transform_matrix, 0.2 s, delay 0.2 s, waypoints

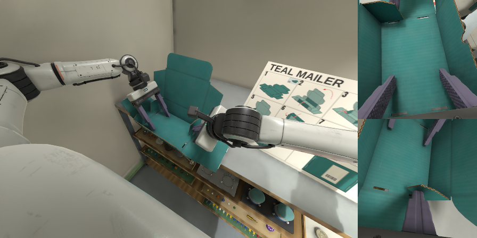R 442 123 844, 42 46 -78, 90 -12 41, 0. L 435 298 819, -7 -50 -86, -99 14 0, 90. Base. Head 28 46. Camera 139 38 1223, 61 33 -72, 48 -88 0
right matrix: -0.094 0.902 0.422 0.442 0.880 -0.122 0.459 0.123 0.465 0.414 -0.782 0.844; gripper: 0.000
left matrix: -0.118 -0.991 -0.070 0.435 -0.853 0.137 -0.504 0.298 0.509 0.000 -0.861 0.819; gripper: 0.090
base: 0.000 0.000 0.000
head: 0.497 0.800

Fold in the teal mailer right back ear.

right matrix: -0.101 0.900 0.423 0.471 0.874 -0.122 0.469 0.162 0.474 0.417 -0.775 0.842
left matrix: -0.120 -0.991 -0.063 0.435 -0.857 0.136 -0.496 0.298 0.500 -0.006 -0.866 0.807
base: 0.000 0.000 -0.001
head: 0.494 0.800
